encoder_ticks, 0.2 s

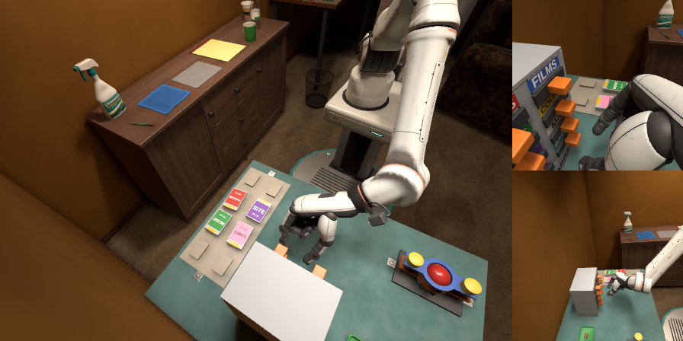R joints -25 34 104 126 -59 10, 721 108 101, 58 5 -81, 8 -100 0, 21, tips 22 37 177, 22 97 178, 9 62 105, -14 57 94, -30 55 84. Torso joints 522. Base. Camera 939 200 719, -46 -43 -78, -61 79 -7
1762,2432,3234,3482,1372,2163,21,22,37,177,22,97,178,9,62,105,-14,57,94,-30,55,84,522,0,0,2048

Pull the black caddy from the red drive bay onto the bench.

1734,2397,3193,3589,1315,2070,21,22,37,177,22,96,178,9,62,106,-14,58,94,-30,55,85,522,0,0,2048
